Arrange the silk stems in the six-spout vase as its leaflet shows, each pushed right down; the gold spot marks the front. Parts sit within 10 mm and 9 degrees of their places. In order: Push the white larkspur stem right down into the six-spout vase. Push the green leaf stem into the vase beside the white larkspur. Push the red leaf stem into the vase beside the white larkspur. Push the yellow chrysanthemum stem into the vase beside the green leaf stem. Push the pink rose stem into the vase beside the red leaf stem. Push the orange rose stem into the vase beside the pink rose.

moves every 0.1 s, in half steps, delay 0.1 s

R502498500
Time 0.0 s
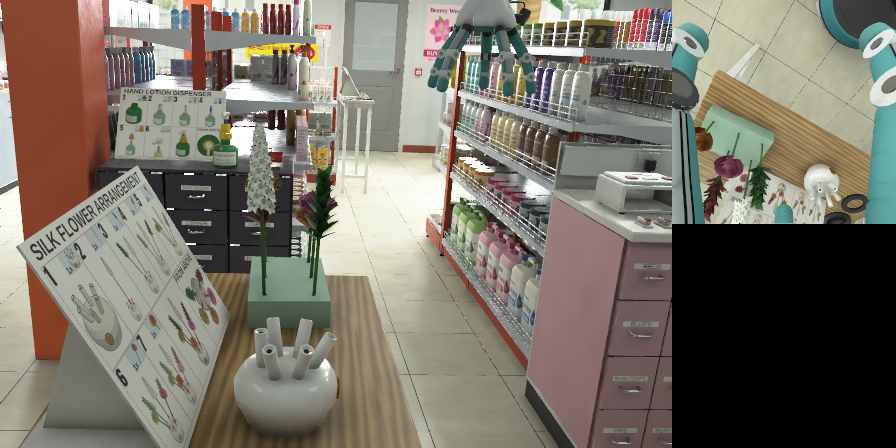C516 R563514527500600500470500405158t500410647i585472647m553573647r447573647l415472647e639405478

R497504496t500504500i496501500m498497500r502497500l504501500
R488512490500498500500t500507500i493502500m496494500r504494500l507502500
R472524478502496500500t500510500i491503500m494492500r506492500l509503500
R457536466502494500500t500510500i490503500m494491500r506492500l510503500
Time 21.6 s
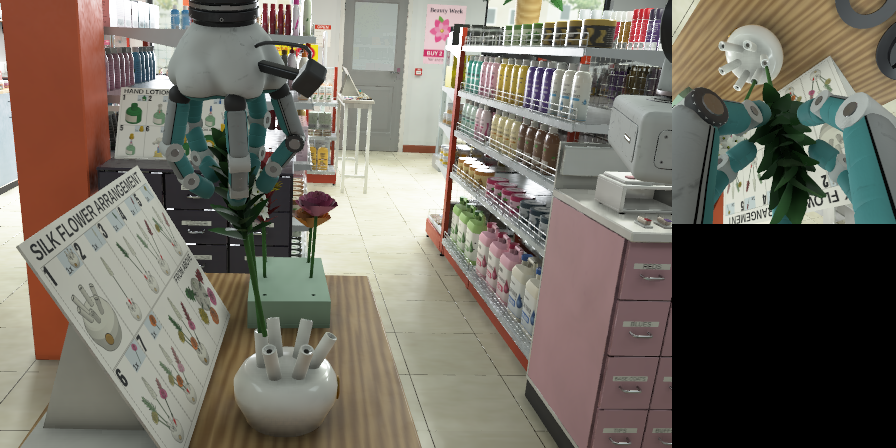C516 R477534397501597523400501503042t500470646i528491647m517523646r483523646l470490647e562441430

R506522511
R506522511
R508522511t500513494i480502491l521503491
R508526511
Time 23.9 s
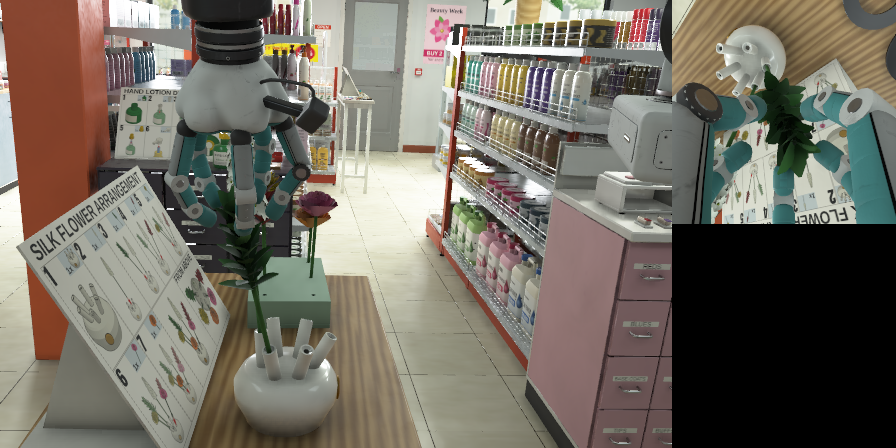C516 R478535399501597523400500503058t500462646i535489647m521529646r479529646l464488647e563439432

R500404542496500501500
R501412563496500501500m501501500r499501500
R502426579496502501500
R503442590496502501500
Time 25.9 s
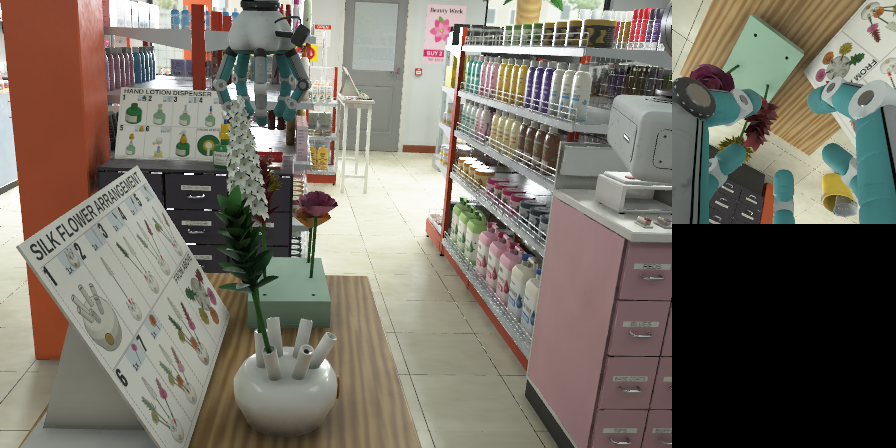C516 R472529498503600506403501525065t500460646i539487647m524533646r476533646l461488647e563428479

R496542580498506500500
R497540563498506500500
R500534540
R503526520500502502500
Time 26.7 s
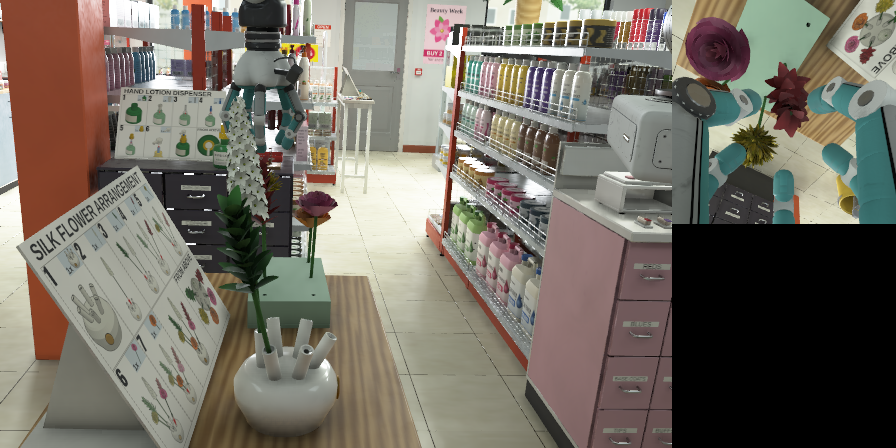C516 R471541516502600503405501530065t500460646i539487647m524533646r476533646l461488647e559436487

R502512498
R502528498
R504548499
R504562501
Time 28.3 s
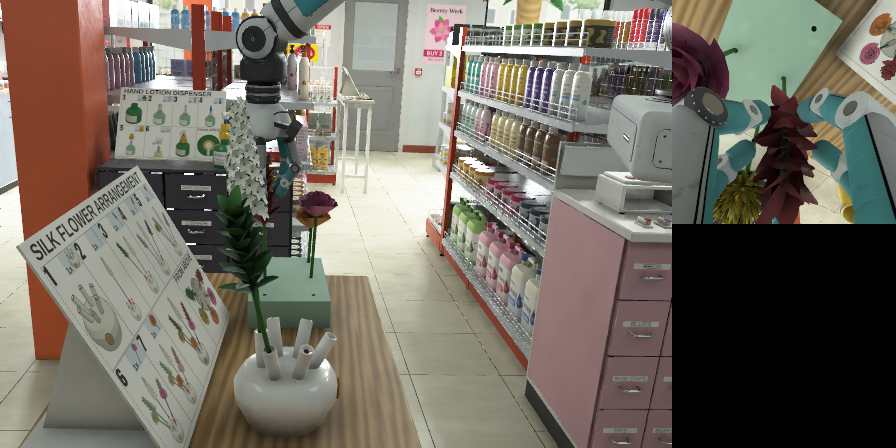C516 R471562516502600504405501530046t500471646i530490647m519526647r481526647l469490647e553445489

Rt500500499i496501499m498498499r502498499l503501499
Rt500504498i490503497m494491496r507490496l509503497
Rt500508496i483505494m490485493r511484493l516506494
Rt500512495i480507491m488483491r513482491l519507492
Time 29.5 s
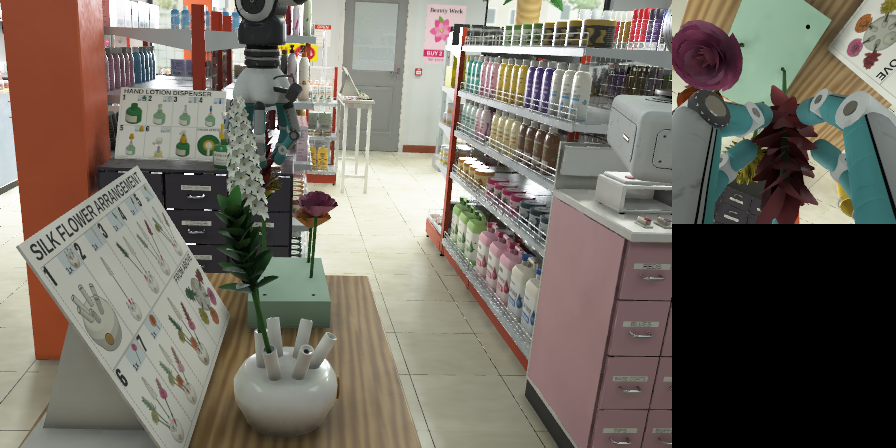C516 R471543514502600503404501529043t500472646i529490647m518524646r482524646l471490646e558437486

R504442443489492496500
R505458422483490494500
R505468410481488493500
R508476404479486493500
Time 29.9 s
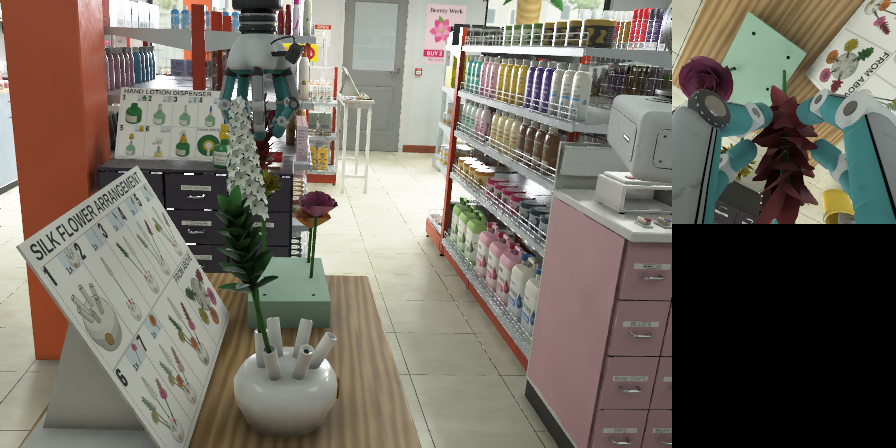C516 R471534497506600493403508522043t500472646i529490647m518524646r482524646l471490646e560433482

R508480402479486493500
R508480404479488495500
R508482404479488495500
R510484405481488497500
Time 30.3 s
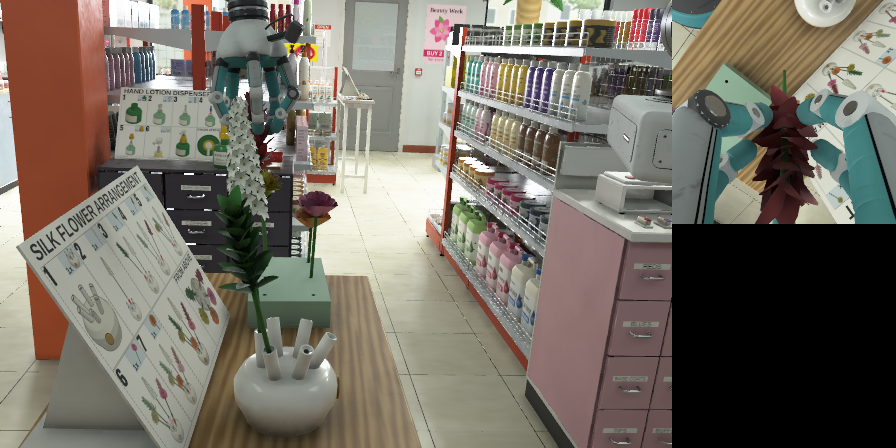C516 R472530475512597479402515510043t500472646i529490647m518524646r482524646l471490646e560432476

R511492411484488498500i481506491m487487492l517508492
R512502430486492498500
R511514450490496498500
R508518473
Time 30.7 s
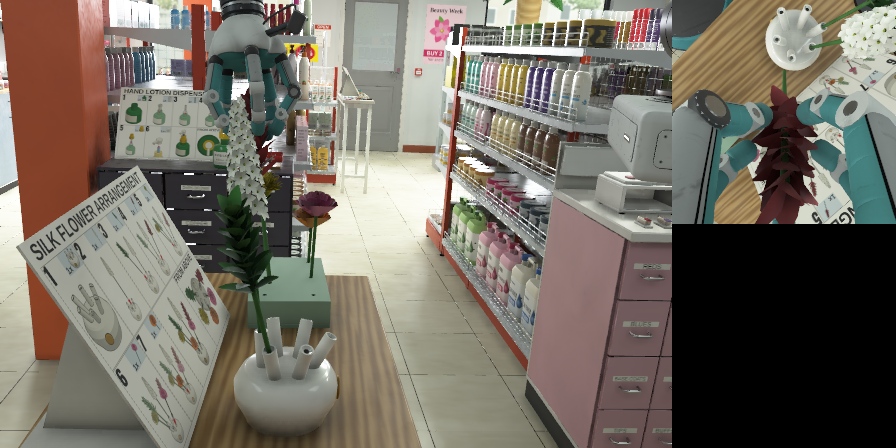C516 R474530458516594470401517503043t500472646i528490647m518524646r482524646l471490646e559432471

R506514489498498500500
R506506497
hold
hold
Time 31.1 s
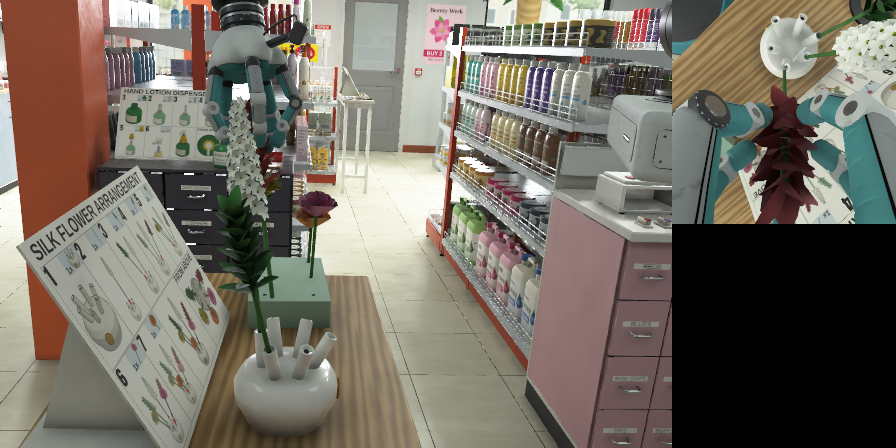C516 R475533457516594470401517501043t500472646i528490647m518524646r482524646l471490646e559432471

hold
R502506498
R503514495500502502500
R505520493
R507520493
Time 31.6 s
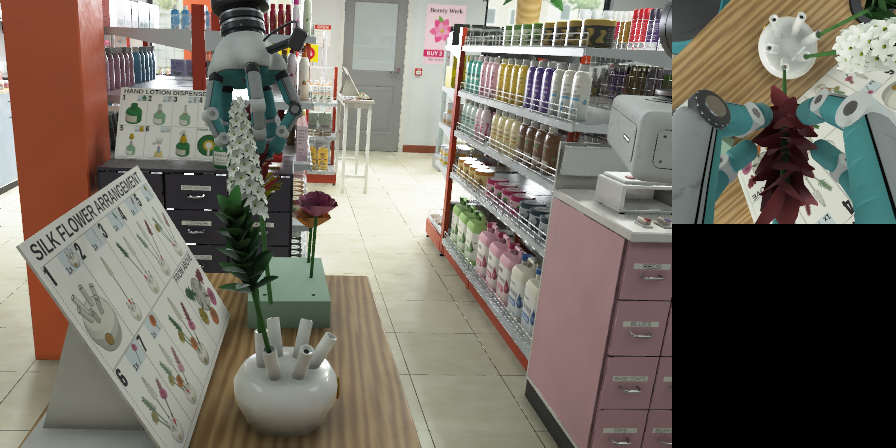C516 R475536456515594470401516502043t500472646i528490647m518524646r482524646l471490646e558433470

R507522493
R507522493
R509528493
R509532493
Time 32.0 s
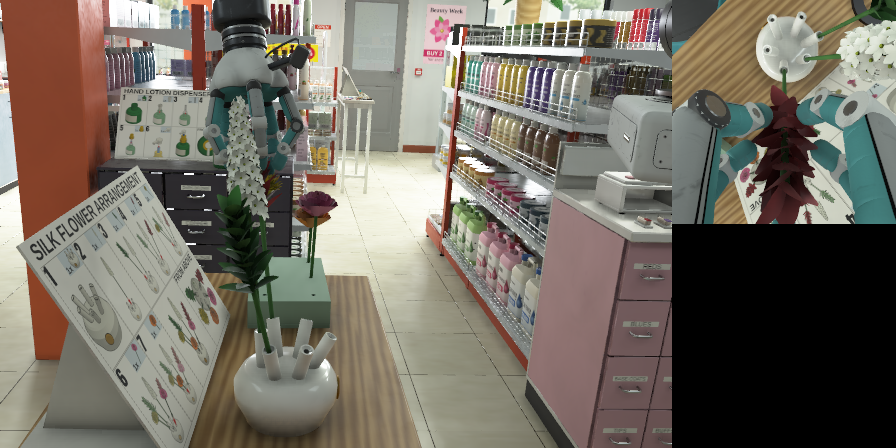C516 R476541453515594470401517502043t500472646i528490647m518524646r482524646l471490646e557434469

R509532491
R509532491
R509528493
R507520495
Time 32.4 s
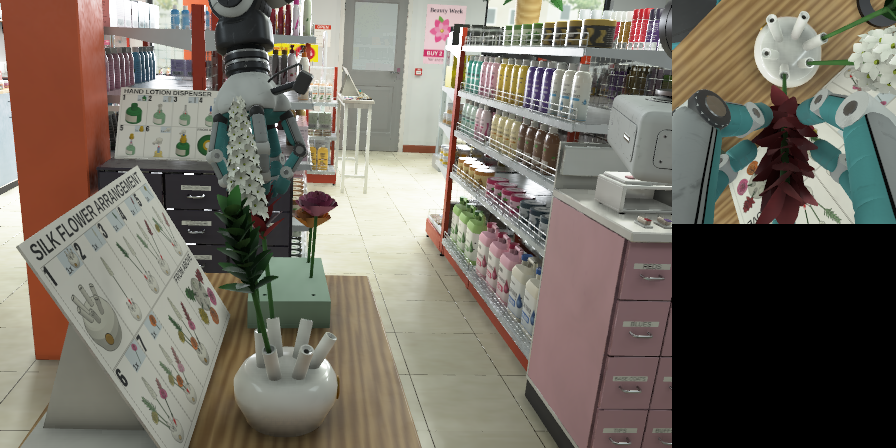C516 R477549451515594470401517502043t500472646i528490647m518524646r482524646l471490646e555437468

R506508497
R504504499
hold
Rt500512494m487488492r511484491
Rt500509496i486505494m490491495r508487494l513506495
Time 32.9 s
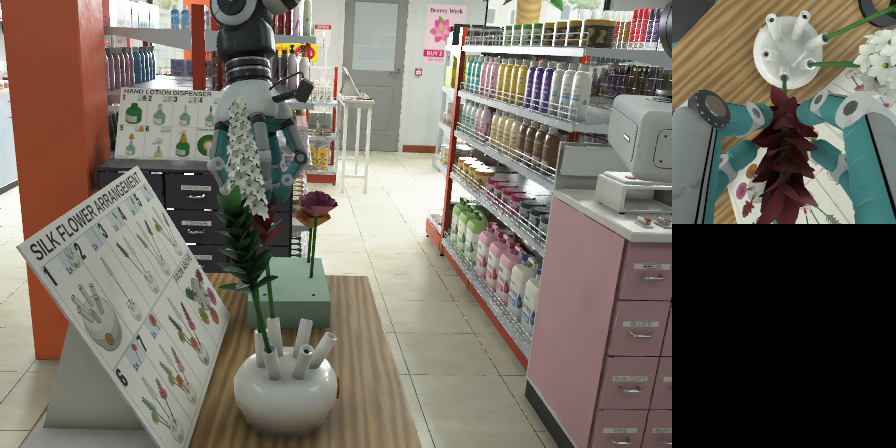C516 R477550451515594470401516502043t500472646i528490646m518524646r482524646l471490646e555437468

R504502499t500503499i495502499m497497499r503496499l505502499
R504500499t500499500i500499500m501500500r501500500l500499500
R504498501t500499500i501499500r500501500
R504496501t500499500m500500499l499500500
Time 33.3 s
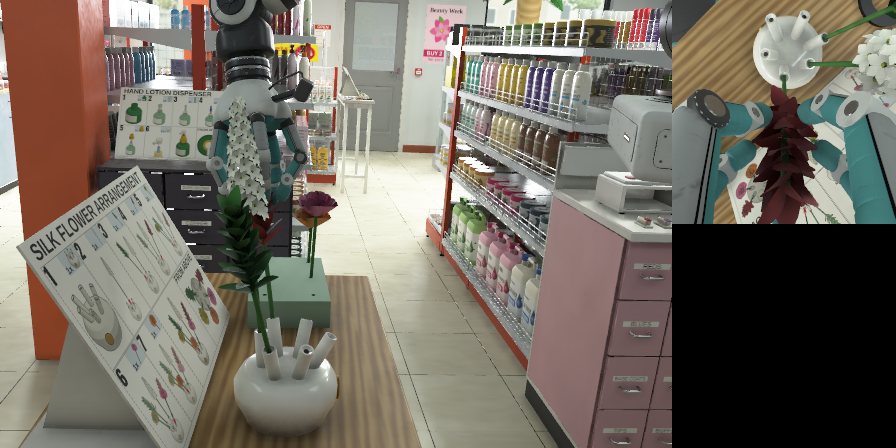C516 R477549451515594470401516502046t500471646i530490647m519525647r481526647l470489647e555437468

R501484506t500499500i501500500m500501500
R498466510t500497500i502499500m501502500r498502500l497500500
R495442521t500492500i507498499m504506500r496505499l493498499
R492428529t500489500i509497499m505508500r494508499l490497499
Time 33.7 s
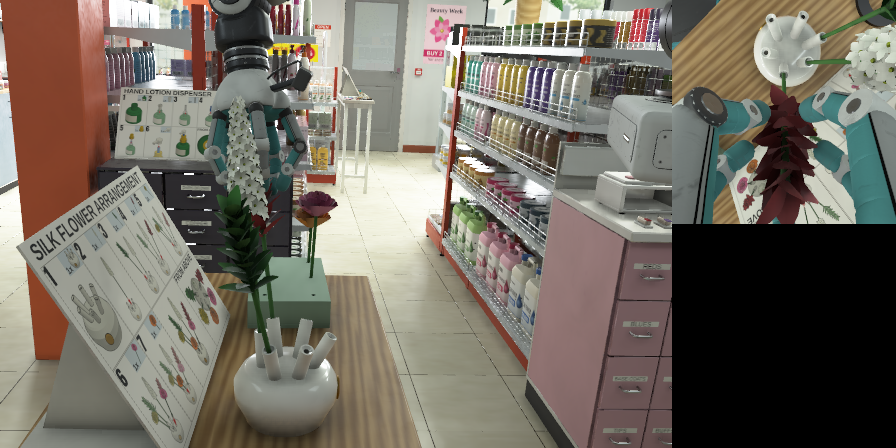C516 R476543453515594470401516502051t500467646i532489647m521527646r480528647l467489647e557435469

R489432548t500488501i511497500m506510500r494509500l489497500
R490446568504504501500t500490500i510497500m505508500r494508500l491497500
R491466588506506501500
R493482600508508501500i503499500r498503500
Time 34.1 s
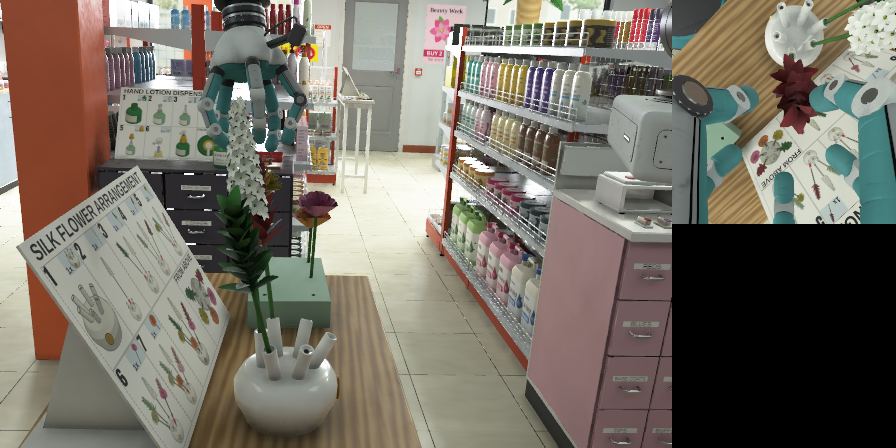C516 R473531467513595472401515505075t500454646i544486646m527537647r473537647l456486646e559433474

R491498606510508501500
R493510606512508502500
R495516606512510502500
R497518606512510502500
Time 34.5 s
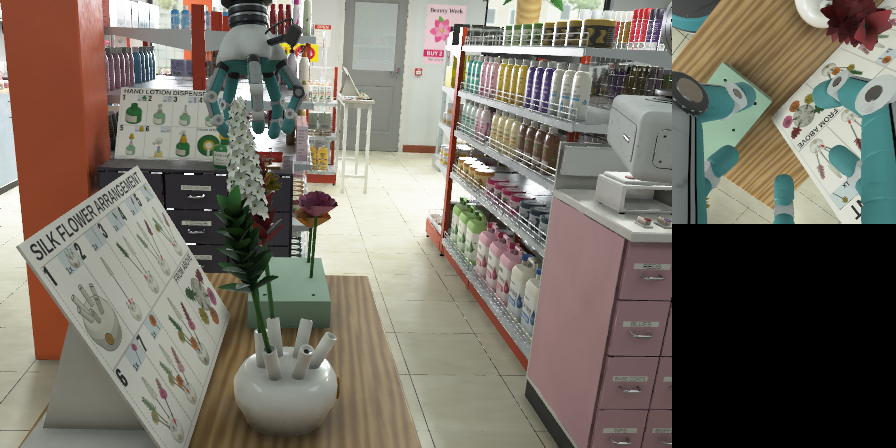C516 R471533491511597479402514513077t500454646i544486646m527538646r472538646l455485646e558436483

R497522606513510504500
R497524604513508504500
R497526602513508504500
R497528602513510504500
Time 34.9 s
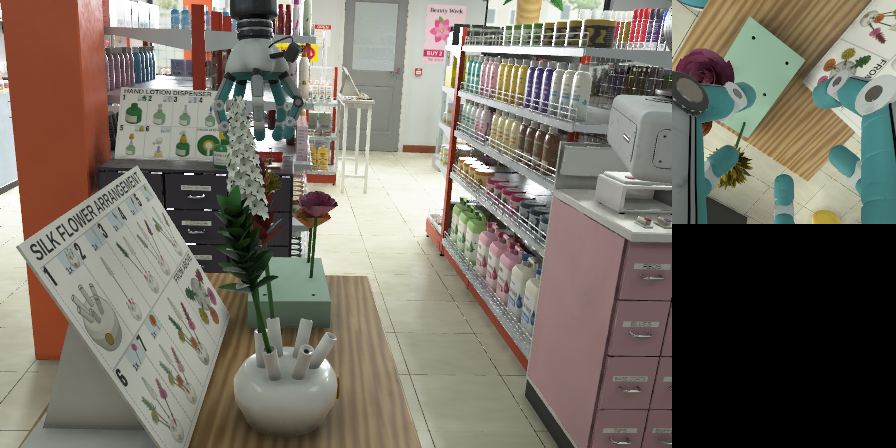C516 R469539514507599487403510521077t500454646i544486646m527538646r472538646l455485646e556442491

R497532602515510504500
R498536597513510504500
R500540581511508504500
R501540563509506505500
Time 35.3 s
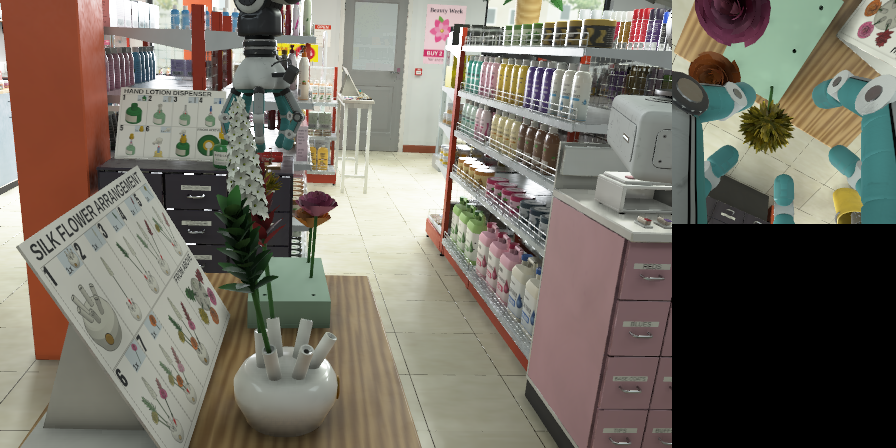C516 R468547535504600495404505528077t500454646i544486646m527538646r472538646l455485646e554450499

R501534536507504503500
R503526518
R503514504
hold
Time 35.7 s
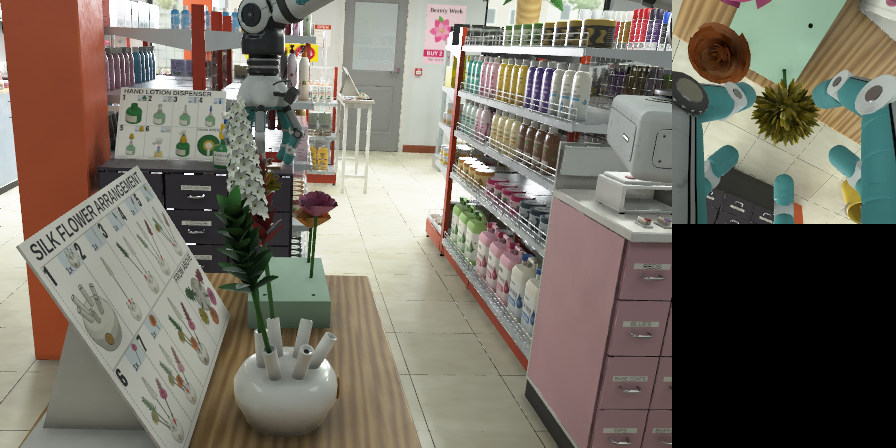C516 R468553540503600498405503530077t500454646i544486646m527538646r472538646l455485646e553454501

hold
hold
hold
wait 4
R504512497
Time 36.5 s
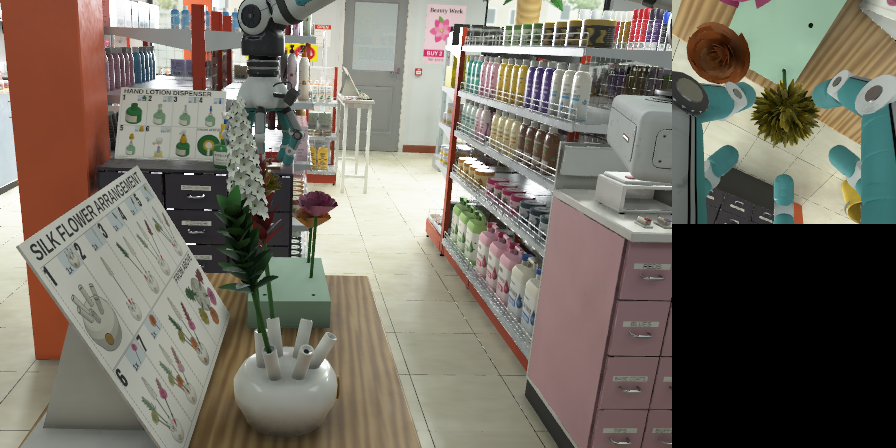C516 R468553540503600498405503530077t500454646i544486646m527538646r472538646l455485646e553454501

R504528497
R504544499
R504550499t500501500i499500500m499499500r501499500l501500500
R504540499t500504500i496501500m497496500r503496500l504501500
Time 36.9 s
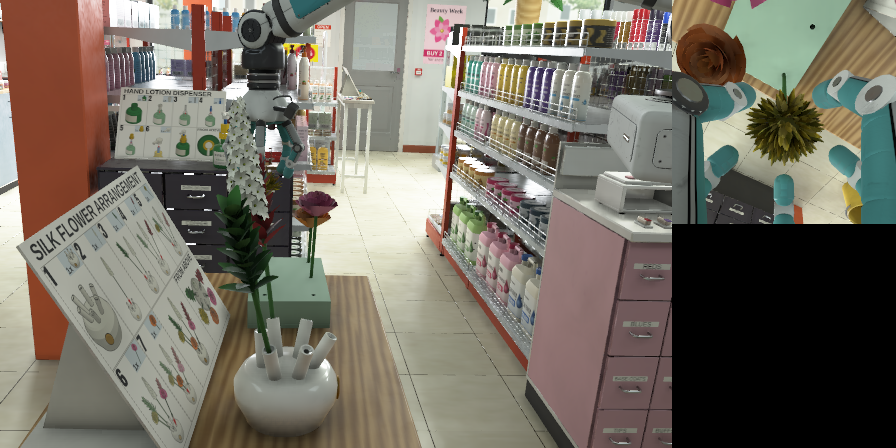C516 R468562539503600498405504530077t500454646i544486646m527538646r473538646l455485646e552458502

R504526499
R504512499t500504500i496502500m497496500r503496500l504502500
Rt500504500i496502500m497496500r503496500l504502500
Rt500504500i496502500m497496500r503496500l504502500
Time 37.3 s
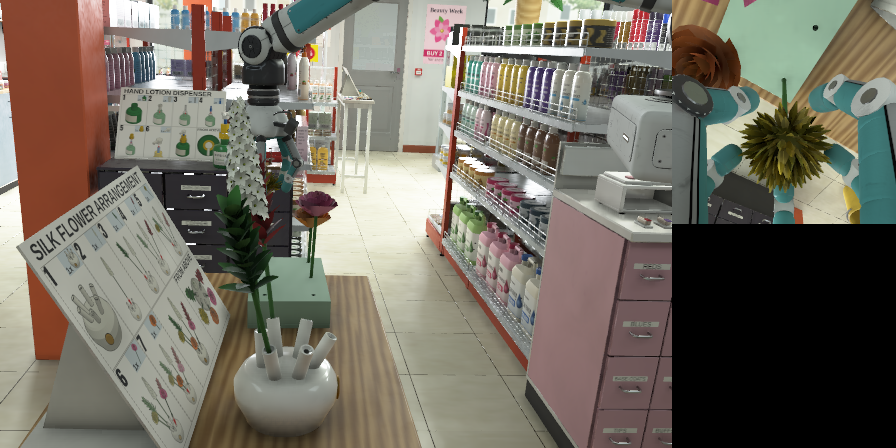C516 R468566539503600498405503530066t500459646i540487646m524533646r476533646l460487646e551460502

Rt500504500i496501500m497496500r503496500l504501500
Rt500504500i496501500m497496500r503496500l504501500
Rt500504500i500499500m500500501r500500501l499500500
Rt500502500i496501499m498496499r503497499l504501499
Rt500506498i489504497m493490496r507490496l511503497
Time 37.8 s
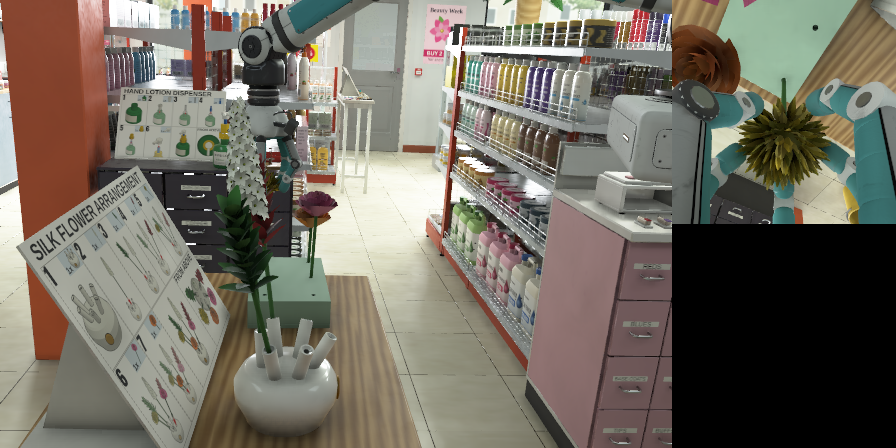C516 R468566539503600498405503530060t500462647i538488647m523531647r478531647l462488646e551460502

Rt500511496i482506493m488484492r512484492l518505494
Rt500512495i482506493l518506493
R502496500
R502482500
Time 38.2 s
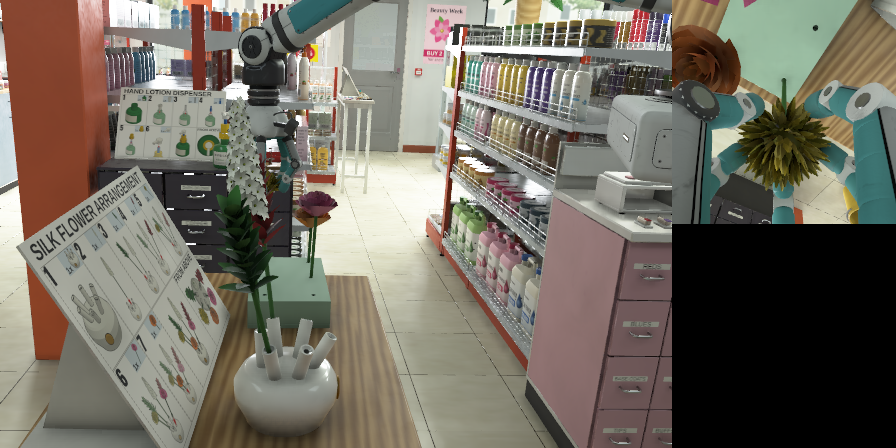C516 R468566539503600498405503530057t500463646i536489646m521529646r479529646l464488646e551460502

R502466500i483505494l517505494
R502446502
R502430502
R503426495
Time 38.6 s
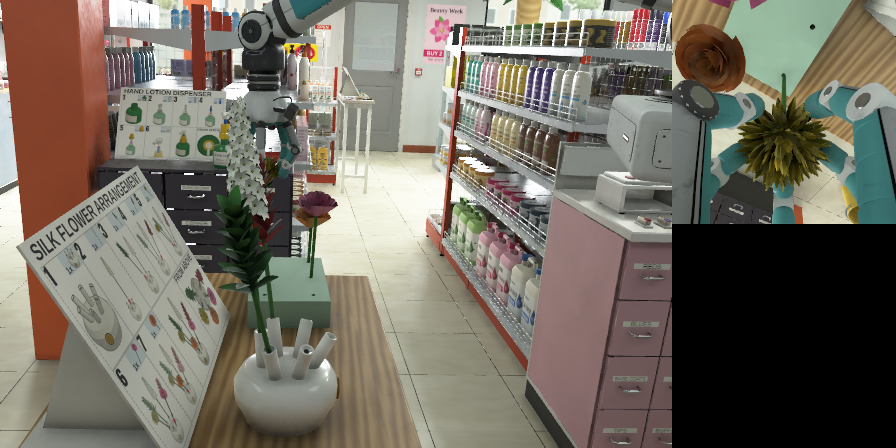C516 R468555539503600498405503530057t500463646i536489646m521529646r479529646l464488646e553455501

R508432483502500500500
R516440457504498501500
R524448430506496501500
R530458413506496501500
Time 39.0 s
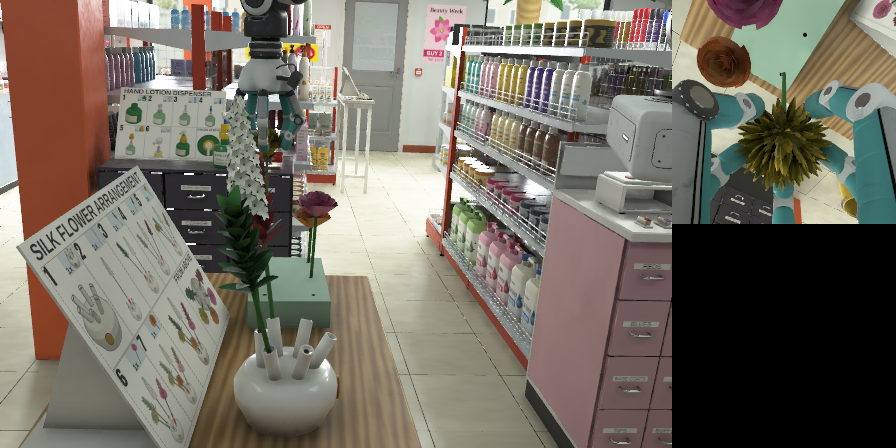C516 R471542530502600501404501529057t500463646i536489646m521529646r479529646l464488646e558441495

R532468404507494503500
R534474400507494503500
R536478400507496503500
R536482400507496503500
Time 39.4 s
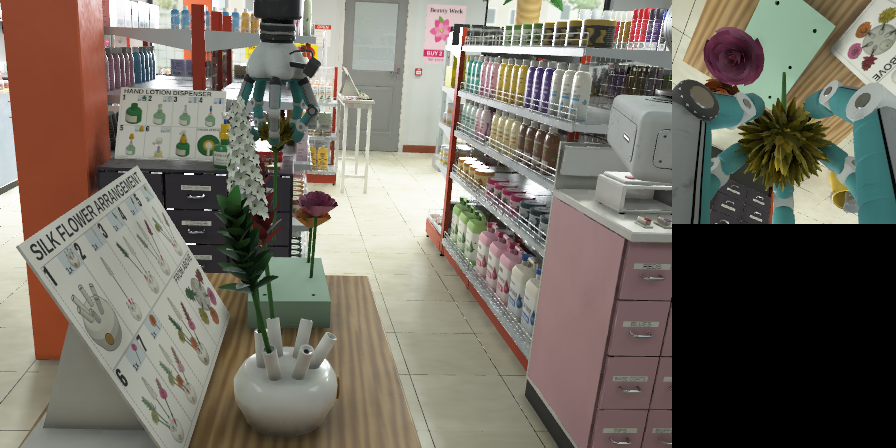C516 R478537509499600507403497525057t500463646i536489646m521529646r479529646l464488646e566426482

R536482400507494503500
R536484402506494501500
R536486402506494501500
R536488400507494503500
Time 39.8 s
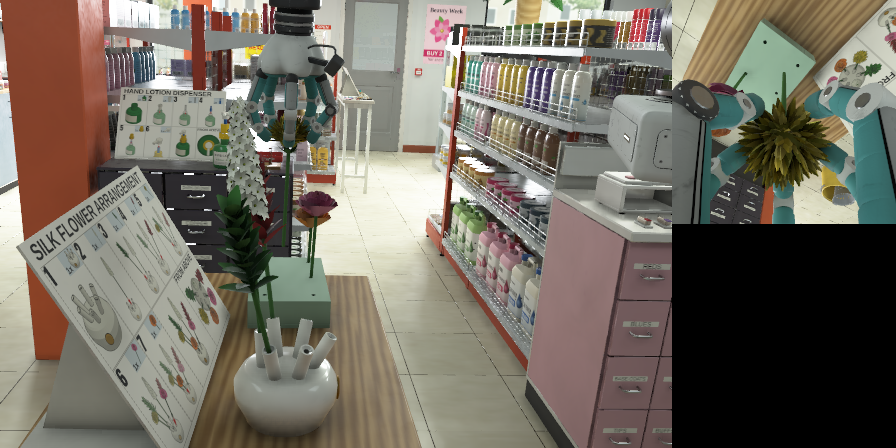C516 R485534487496599512402494521057t500463646i536489646m521529646r479529646l464488646e574418471

R536490400507494503500
R534490400507494503500
R532490400507494503500i482504494m488487493r512487493l517504494
R533492398507494503500
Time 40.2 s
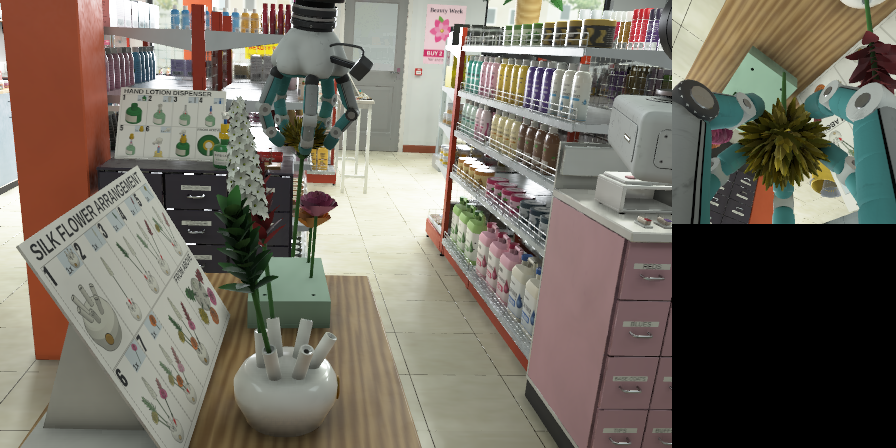C516 R492532464493598518402490516057t500463646i536489646m521529646r479529646l464488646e581413462

R533494398505494505500
R531496398505494505500
R529496399507494503500
R529498399507494503500
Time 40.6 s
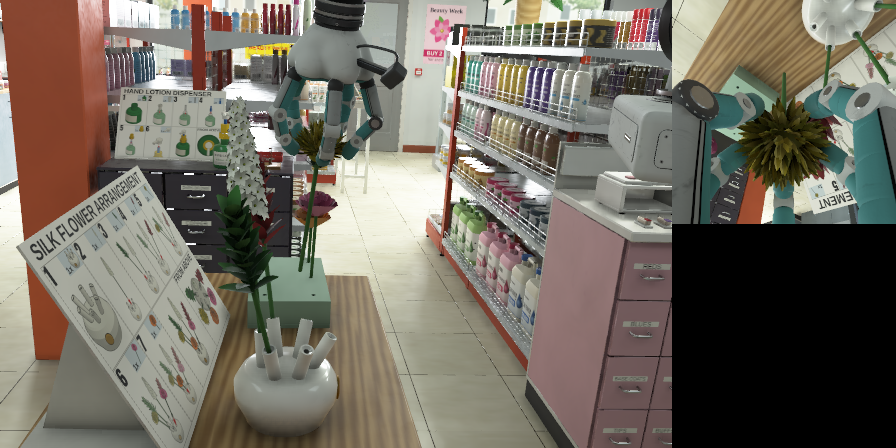C516 R498531441489597523402486511056t500463646i536488646m521529646r479529646l464488646e585411453

R529498399507494503500
R529500399505494505500
R528502399505496505500
R526504401507496505500
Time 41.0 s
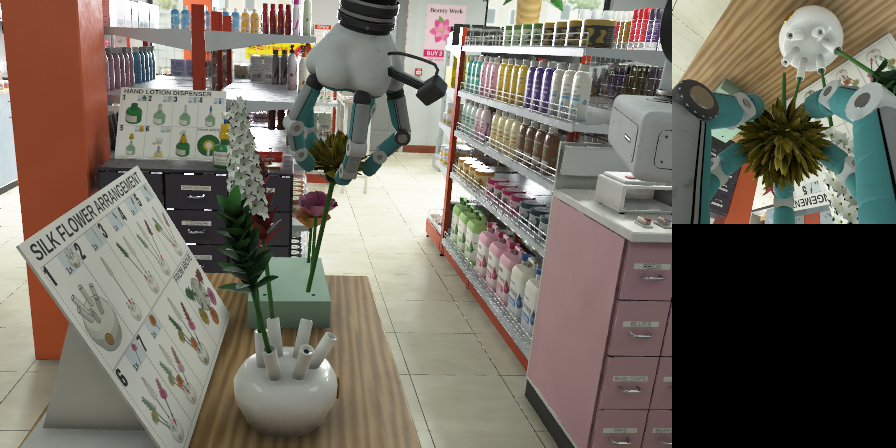C516 R504531419484595527402482506056t500463646i536488646m521529646r479529646l464488646e586413443

R524508405507494505500
R521514422505494503500
R516518443502496502500
R508520471502498502500
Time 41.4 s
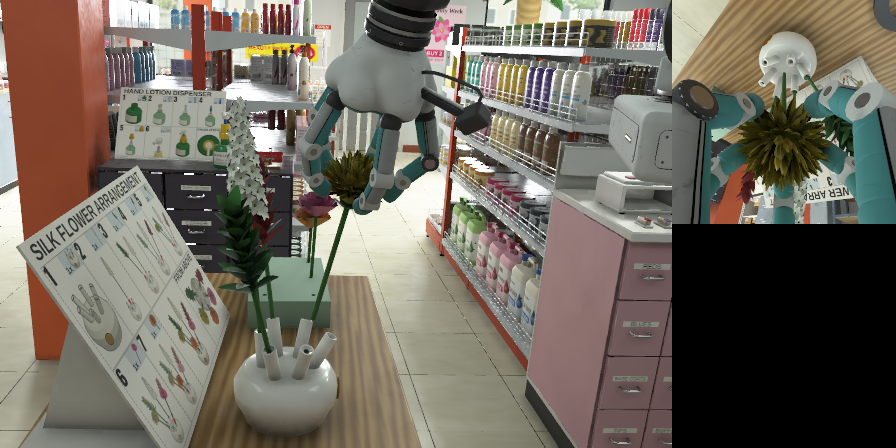C516 R508535401481593531402479501056t500463646i536488646m521529646r479529646l464488646e586417434

R501516492
R500510502
hold
hold
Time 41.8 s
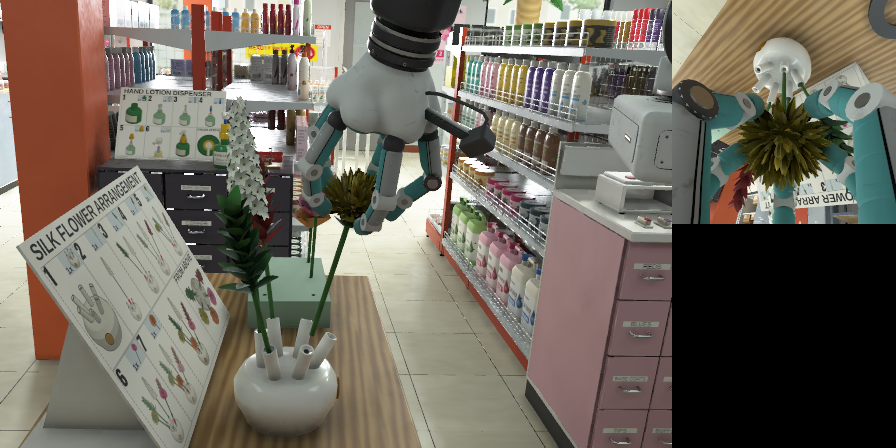C516 R507537400480593531402479501056t500463646i536488646m521529646r479529646l464488646e584419432

hold
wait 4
R503504506
R501512510498500502500
R500518512
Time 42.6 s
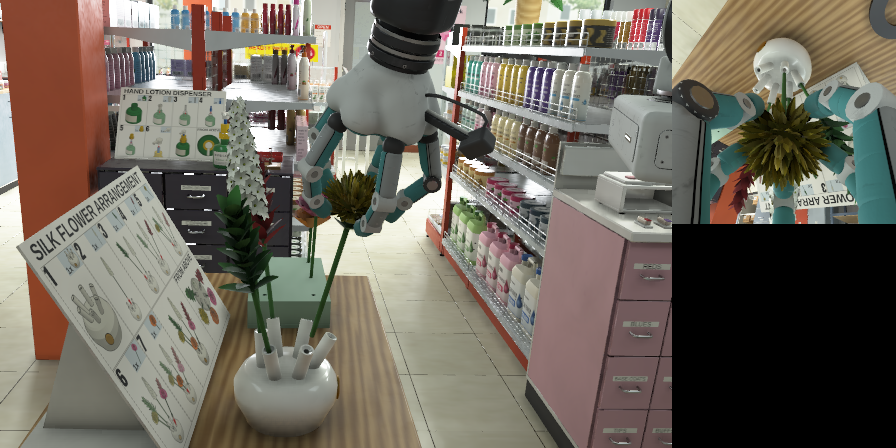C516 R507539401480593531402478501056t500463646i536488646m521529646r479529646l464488646e584419432

R498518510
R497520508
R497522508
R496526511
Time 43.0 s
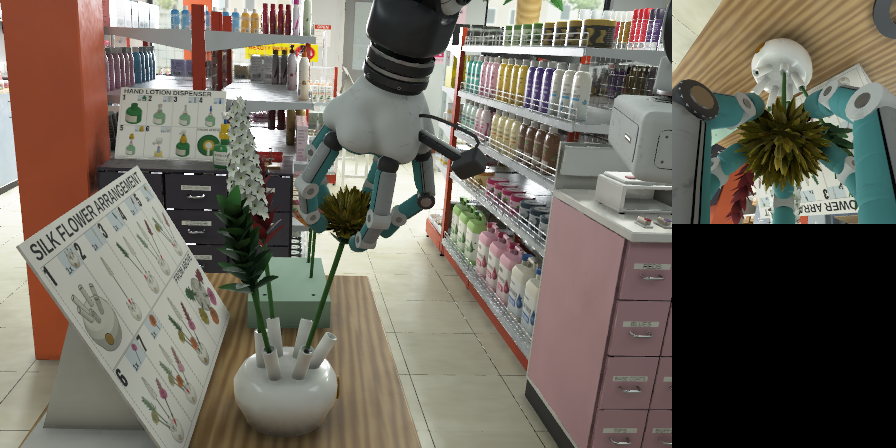C516 R506544402480593531402478501056t500463646i536488646m521529646r479529646l464488646e582420431

R496530515
R496534515
R496532513
R496526511
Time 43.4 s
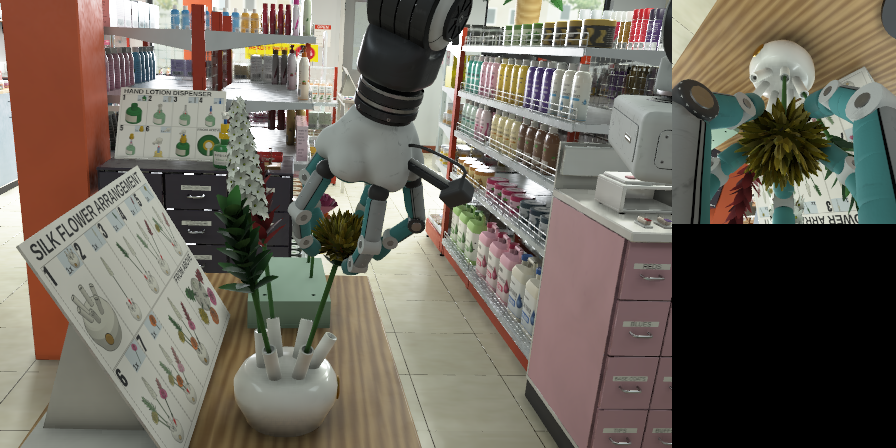C516 R505551405480593531402478501056t500463646i536488646m521529646r479529646l464488646e578424430

R497520508t500512496i482503494m488488494r512488494l517503494
R501510506
hold
hold
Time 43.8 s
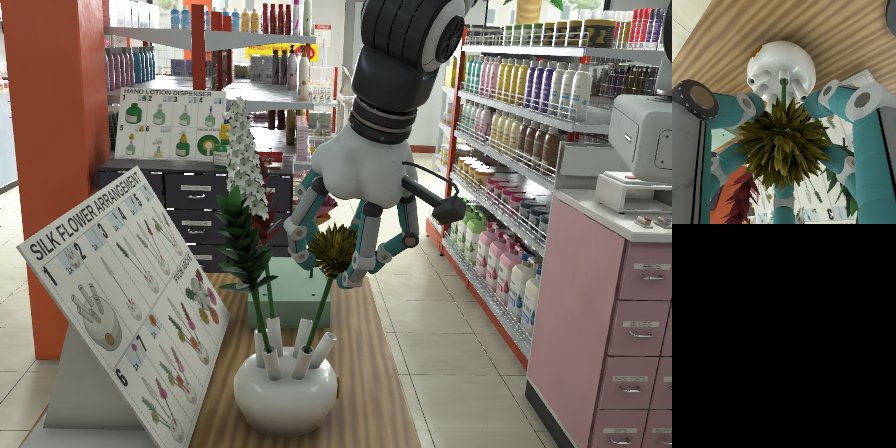C516 R504554406479593531402478501056t500463646i536488646m521529646r479529646l464488646e577425430

hold
Rt500509497i486503496m491491496r509491496l513503496
R503500504t500503499i495501499m497497499r503497499l505501499
R502498502t500499500i501500500m500501500r500501500l499500500
R502494502
R506484497t500499500m500501500r500501500
R509468493i500499500l500499500
R514448486t500497500i502499500m501502500r499502500l498499500
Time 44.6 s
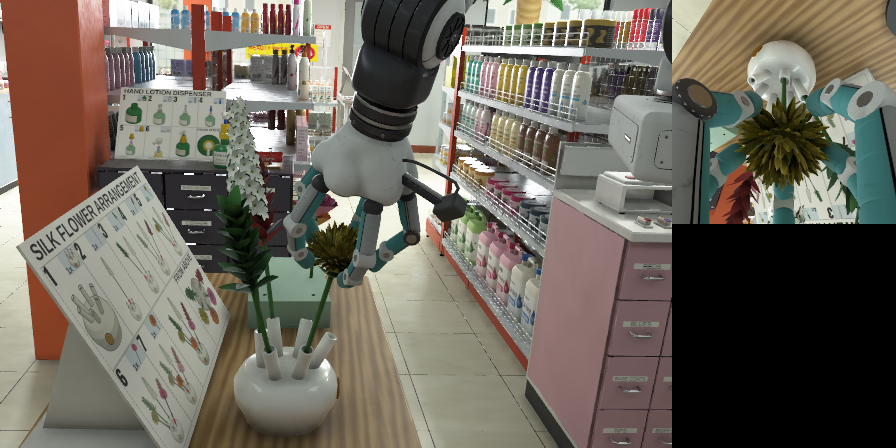C516 R504552405479593531402478501061t500461646i538488646m523530646r478530646l462488646e579423431

R518434485t500492500i507497500m505507500r495507500l493497500
R515438504498502500500t500492500i508497500m505508500r495508500l492497500
R509450531496504499500t500495500i505498500m504506500r496506500l495498500
R501462564493508497500l499500500
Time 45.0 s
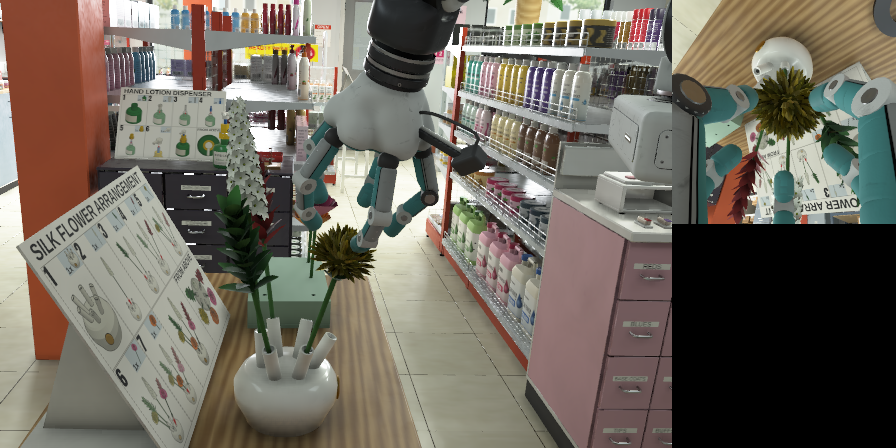C516 R507539404480593530402478502075t500453646i544485646m527537646r474537646l456485646e585417435

R495474590491510495500
R491486604489512496500
R492494608490512498500
R492502608492512497500
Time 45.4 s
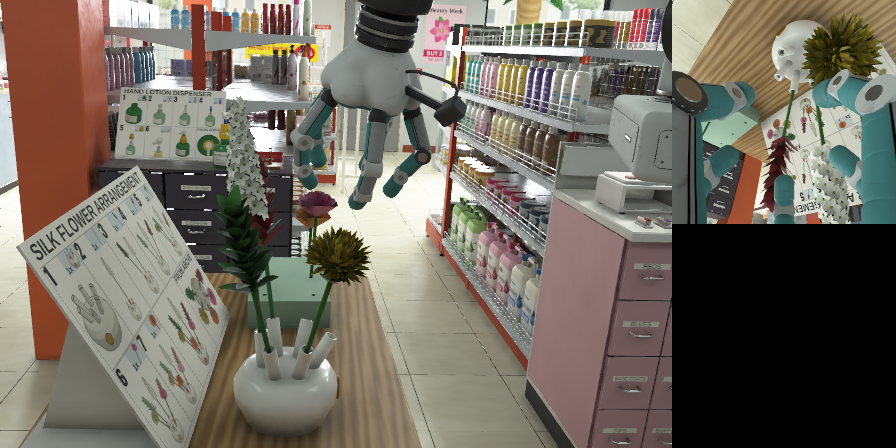C516 R505535424484596524402481511078t500453646i545485646m528538646r473538646l455485646e587411447

R490506609492512497500
R490508609492512497500
R490508609492512497500
R490512609493514497500
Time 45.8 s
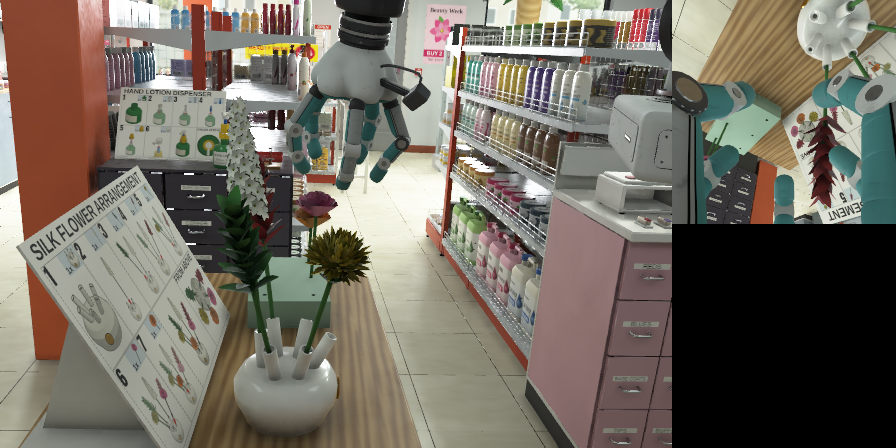C516 R503537447489598518403485521078t500453646i545485646m528538646r473538646l456485646e586410457

R490512609494514499500
R489514607494512499500
R489514607494512499500
R489516607492512499500
